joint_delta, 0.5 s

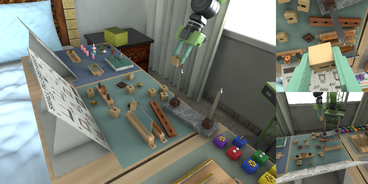R joints 8 21 123 49 23 -86, 739 -19 237, 37 25 -90, -56 83 0, 35. Torso joints 573. Base. Camera 957 686 585, -6 -80 -59, -100 4 4

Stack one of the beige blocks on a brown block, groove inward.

R483487533654509327466 B500500500
